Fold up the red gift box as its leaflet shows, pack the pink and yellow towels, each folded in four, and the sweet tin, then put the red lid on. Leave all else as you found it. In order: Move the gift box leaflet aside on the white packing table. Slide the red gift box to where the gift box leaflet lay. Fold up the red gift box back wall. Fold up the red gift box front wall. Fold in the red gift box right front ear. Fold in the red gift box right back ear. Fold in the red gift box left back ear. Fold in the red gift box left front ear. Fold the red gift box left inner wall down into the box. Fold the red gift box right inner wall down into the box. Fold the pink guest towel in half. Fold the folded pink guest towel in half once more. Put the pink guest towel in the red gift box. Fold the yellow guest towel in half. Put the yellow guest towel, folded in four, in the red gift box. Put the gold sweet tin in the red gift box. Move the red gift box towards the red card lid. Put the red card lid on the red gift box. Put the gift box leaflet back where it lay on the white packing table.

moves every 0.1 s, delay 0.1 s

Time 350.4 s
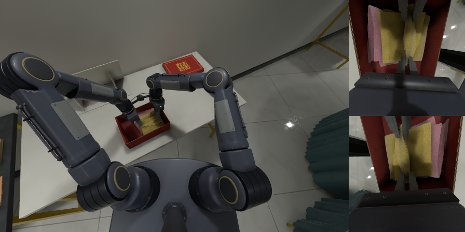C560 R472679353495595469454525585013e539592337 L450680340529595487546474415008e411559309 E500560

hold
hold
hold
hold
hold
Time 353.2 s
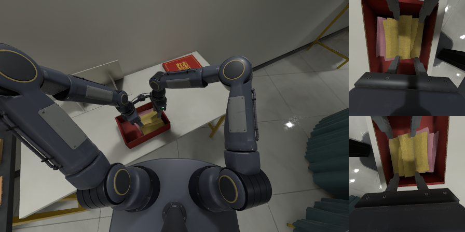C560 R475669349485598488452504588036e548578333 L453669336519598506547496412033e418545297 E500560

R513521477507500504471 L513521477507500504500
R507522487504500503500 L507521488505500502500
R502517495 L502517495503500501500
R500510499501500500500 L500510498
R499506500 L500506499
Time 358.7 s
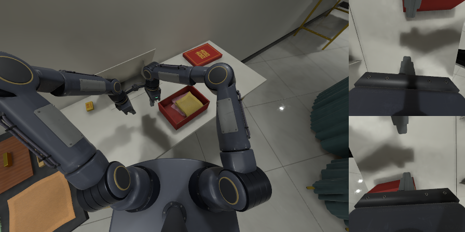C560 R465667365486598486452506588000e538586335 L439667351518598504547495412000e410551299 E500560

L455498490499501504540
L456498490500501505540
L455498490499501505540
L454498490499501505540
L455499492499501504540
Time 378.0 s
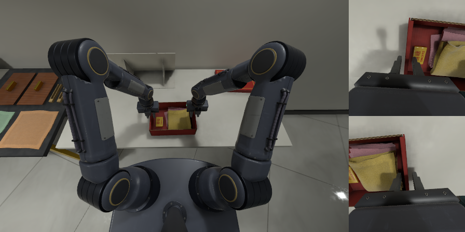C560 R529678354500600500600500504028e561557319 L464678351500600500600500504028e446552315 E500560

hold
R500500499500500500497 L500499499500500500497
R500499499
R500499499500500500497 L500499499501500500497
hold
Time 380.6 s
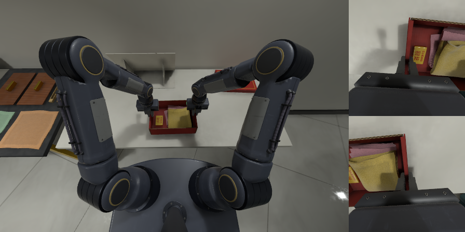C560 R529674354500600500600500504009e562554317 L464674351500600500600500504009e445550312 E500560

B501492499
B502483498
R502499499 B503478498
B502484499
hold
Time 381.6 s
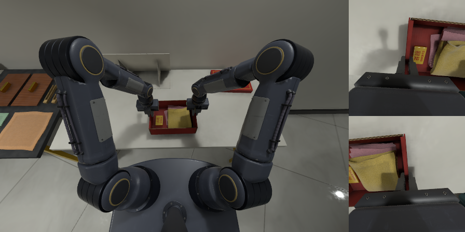C560 R529674354500600500600500504009e562554316 L464674351500600500600500504009e444550312 E500560

B501493499
B501492499
R500499499 B501492499
B501492499
B501491499
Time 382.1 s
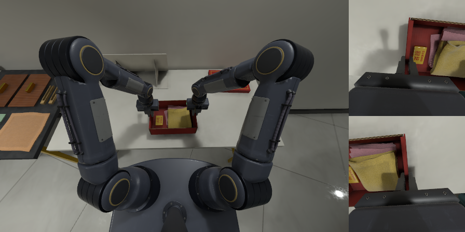C560 R529674354500600500600500504009e561554316 L464674351500600500600500504009e444550312 E500560

B501490499
B501489499
B502489499
B502489499
L500499499 B502489499
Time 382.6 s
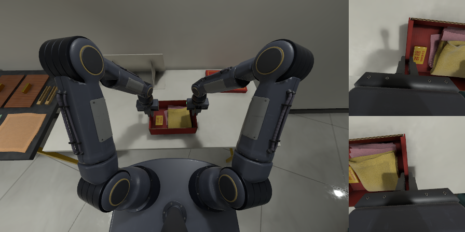C560 R529674354500600500600500504009e561554316 L464674351500600500600500504009e444550312 E500560

B501489499
B501488499
B501488499
B501489499
B501490499
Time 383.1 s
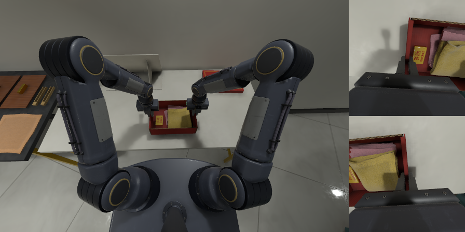C560 R529674354500600500600500504009e561554316 L464674351500600500600500504009e444550312 E500560

B502491499
B502491499
B501491499
B501492499
B501493499
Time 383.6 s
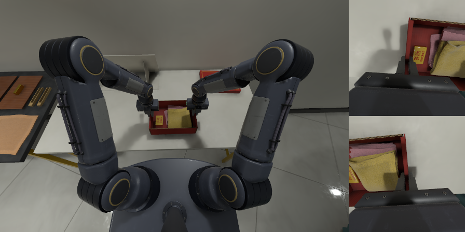C560 R529674354500600500600500504009e562554316 L464674351500600500600500504009e445550312 E500560

B501494499
B500495499
B500496499
B500497500
hold
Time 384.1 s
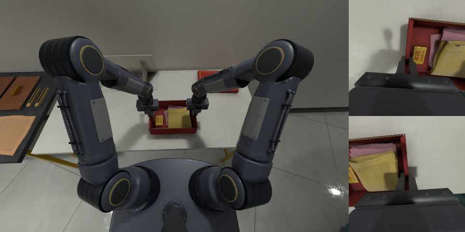C560 R529674354500600500600500504009e561554316 L464674351500600500600500504009e444550312 E500560

B500499500
hold
hold
B501499500
hold
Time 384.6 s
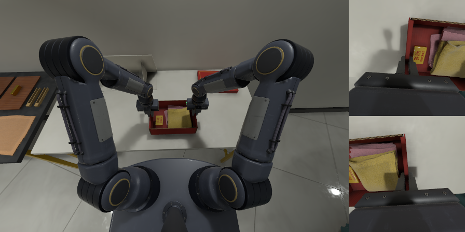C560 R529674354500600500600500504009e562554316 L464674351500600500600500504009e445550312 E500560

B500498500
B500498500
B500497500
B501497500
B500497499
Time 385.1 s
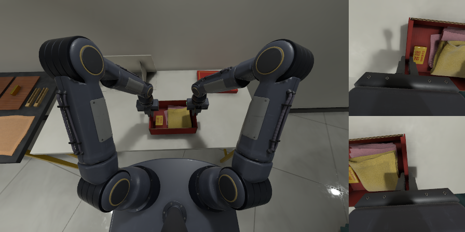C560 R529674354500600500600500504009e562554316 L464674351500600500600500504009e445550312 E500560

B501497499
B500496500
B501496500
B500496500
B501496499
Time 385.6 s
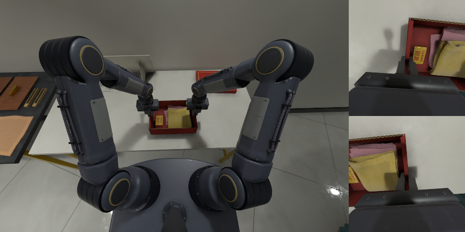C560 R529674354500600500600500504009e561554317 L464674351500600500600500504009e444550312 E500560

B500495499
B501495499
B501495500
B501495500
B500494499
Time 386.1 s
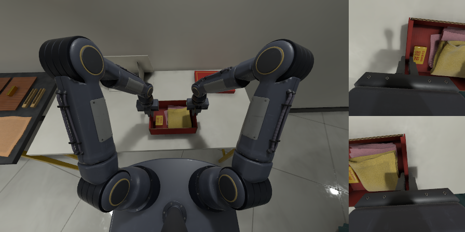C560 R529674354500600500600500504009e561554316 L464674351500600500600500504009e444550312 E500560

B500494499
B501494499
B501494500
B501494500
B501495500
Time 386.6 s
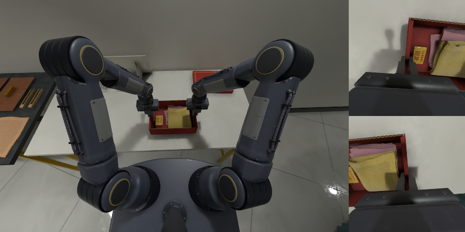C560 R529674354500600500600500504009e561554316 L464674351500600500600500504009e444550312 E500560

B501495499
B501494499
B500494499
B500494499
B501495499
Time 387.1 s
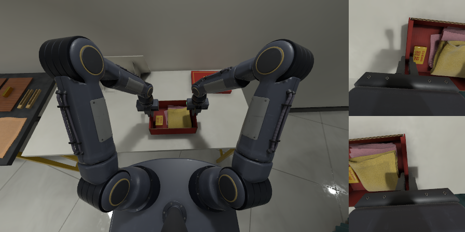C560 R529674354500600500600500504009e561554316 L464674351500600500600500504009e444550312 E500560

B501495500
B501495500
B500495500
B501495499
B501495499
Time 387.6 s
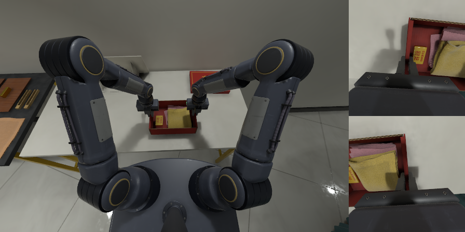C560 R529674354500600500600500504009e561554316 L464674351500600500600500504009e444550312 E500560

B501496499
B500496500
B500497500
B500497500
B501497499
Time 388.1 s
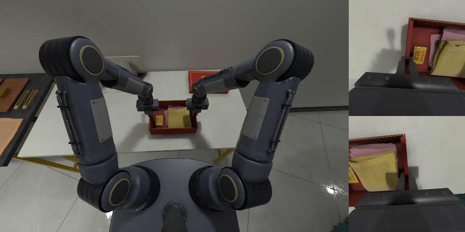C560 R529674354500600500600500504009e561554317 L464674351500600500600500504009e444550312 E500560

hold
B500498500
B500498500
hold
B500499500
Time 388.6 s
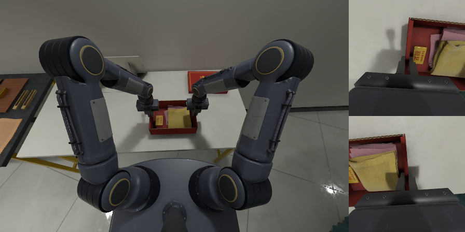C560 R529674354500600500600500504009e562554317 L464674351500600500600500504009e445550312 E500560

hold
B500499500
B501494499
B503482498
B504468497
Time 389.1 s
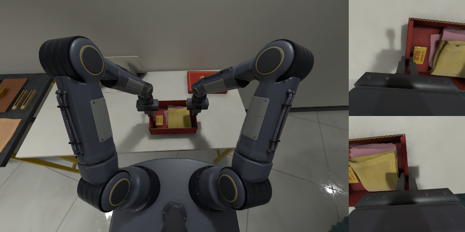C560 R529674354501600500600499504009e562554317 L464674351500600500600500504009e445550312 E500560

B506455495
B507445494
B508438493
B508435493
B508434493
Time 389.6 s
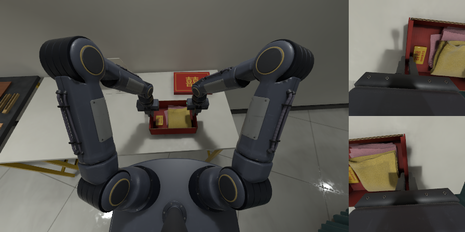C560 R529674354500600500600500504009e558554316 L464674351500600500600500504009e441550312 E500560

B508438494
B507445494
B506453495
B504467496
B502480498
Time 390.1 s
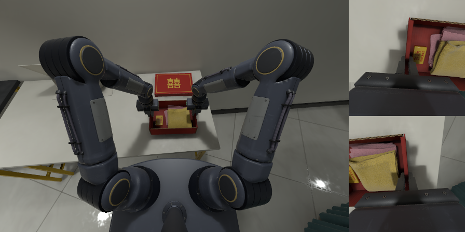C560 R528674354500600500600500504009e559554316 L463674351499600500600501504009e442550312 E500560

hold
hold
hold
hold
hold
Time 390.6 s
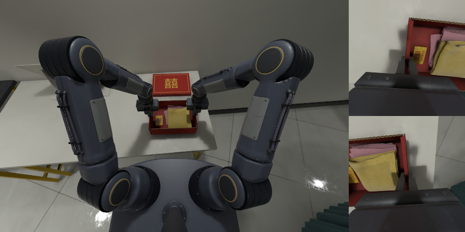C560 R529674354500600500600500504009e562554316 L464674351500600500600500504009e445550312 E500560

hold
hold
R500502499 L500502499
R500505499 L500505499
R500507499 L500507499
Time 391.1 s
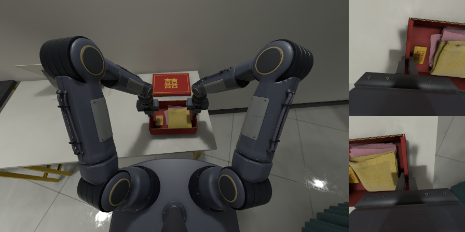C560 R529675354500600500600500504009e562554317 L464675351500600500600500504009e445550313 E500560

R500506499 L500506499
R500506499 L500506499
R500506499 L500506499
R500504499
hold
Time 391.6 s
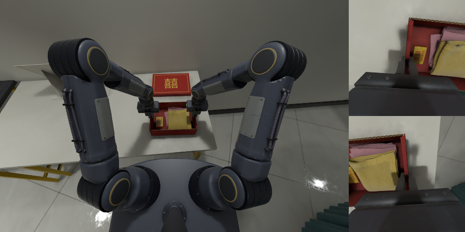C560 R529678354500600500600500504009e561557319 L464678351500600500600500504009e446552315 E500560

L500500499
hold
hold
hold
R500500499500500500517 L500500499500500500517
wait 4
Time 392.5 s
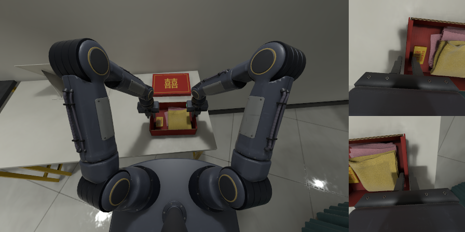C560 R529678354500600500600500504021e561557319 L464679351500600500600500504026e446552315 E500560

hold
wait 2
R500491499 L499491499
R500482499 L499483499
R499478499 L500478499
R500480502501500500493 L500480502501500500493
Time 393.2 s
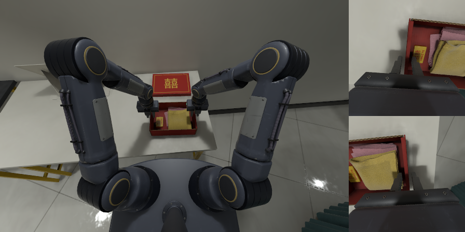C560 R529675354500600500600500504026e561555317 L464675351500600500600500504026e445550313 E500560

R501486520504500501500 L497486520505500500500
R503493538508500501500 L493493538508500499500
R504497549511499502500 L490497548510500499500
R504497551512499502500 L490497550512500499493
R504496550512500502493 L490496549512500499493
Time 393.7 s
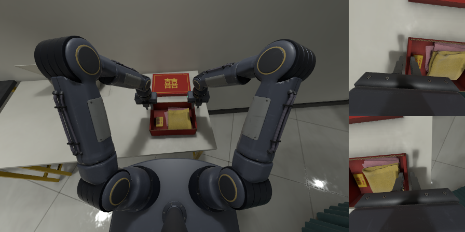C560 R530669367499600509600501504019e563555317 L461670364501600509600499504019e443550312 E500560

R504497550512500502500 L490496549512501499494
R504497550512499502496 L490496549512501499496
R504498549511499502500 L491497547511500499497
R504503544510500501497 L493503543510500499500
R503510537508500501500e500523516 L494510537509500499500
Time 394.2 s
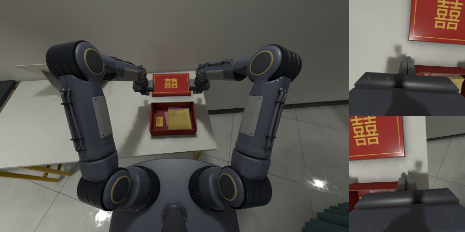C560 R532668393495596528600504506006e563562322 L456668389503596528600497503000e441556318 E500560

R501513534508500501500e500525516 L495514534509500499500
R502513534508500502500e499525515 L496514534508500499500
R502513533508500502500e497526515 L496514533508500499500
R502513533508499501500e498527514 L495513533508500499500
R501514533508499501500 L495513533508500500500
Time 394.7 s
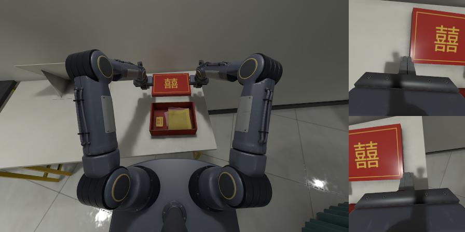C560 R533675413492590542600506507000e562576331 L453676410504590543600494502000e440570328 E500560

R502514533507500501500 L496513532507501500500
R502515525505500501500 L497515524505500500500
R500515515 L498516515
R499516509 L500516509
R499516508 L500516509
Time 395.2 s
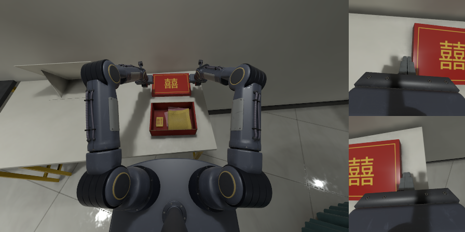C560 R533683425491587549599506508000e561587335 L452683422504587550600494501000e440581333 E500560

R500516509 L500516509
R500515508 L499515508
R500510505 L499510505
R500503501
hold
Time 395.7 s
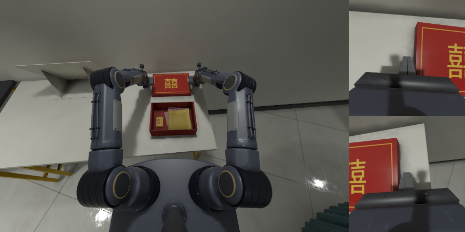C560 R533691430491587549599506508000e559597338 L451691426504587550600494501000e440590336 E500560

hold
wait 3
L501498499
hold
hold
hold
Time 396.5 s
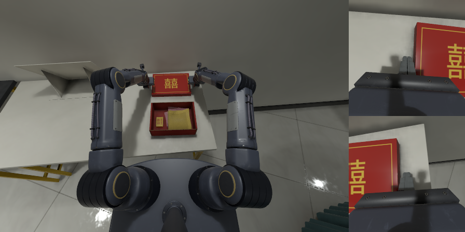C560 R533691430491586550599506508000e559597338 L452691426504586550600494501000e440590336 E500560

R497499499 L503499500
R494500499 L506500501
R492500499 L508500501
R493500500 L507500500
R495499500 L505500499
R497499499 L504500499500501500500
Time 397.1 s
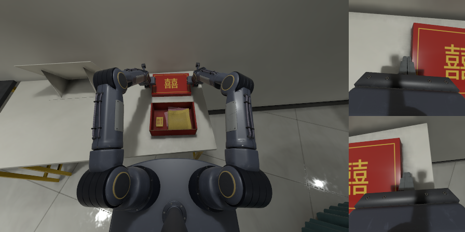C560 R531691430491586549599506508000e557598338 L454691427504586550600494501000e442591336 E500560

R498498499
R497498499 L503499499
R496498499 L504499499
R496499498
hold
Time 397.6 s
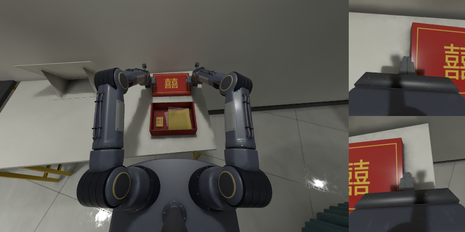C560 R530691430491586549600506508000e557598338 L455691427504586550600495501000e443591337 E500560

hold
R496498499
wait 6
R496496499 L505496499
R496494499 L505494499
R496492498 L505492499
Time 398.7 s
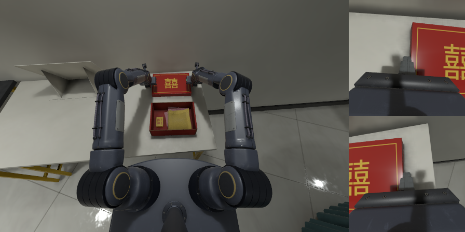C560 R530690431492586550600505508000e556597338 L455690427504586550600495501000e443590336 E500560

R496492498 L504492498
R496492498 L504492498
R496492498 L504492499
R496495498
hold
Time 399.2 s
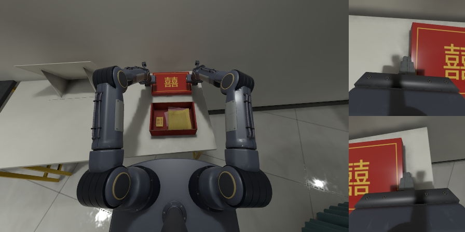C560 R530687430492586550600505508000e557595338 L455687427504586550600495501000e443588336 E500560

hold
hold
R497488493 L505488493
R498478488500500501500 L506477488
R498470484 L507470486
R498472484 L507472486
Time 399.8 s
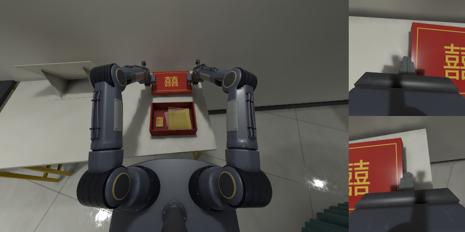C560 R530683428492586550600505507000e557590336 L455683425504586550600495501000e443583334 E500560

R498472485 L507472486
R498474485 L507473485
R498480483 L507480483
R498486480 L507486481
R499491478 L507491480
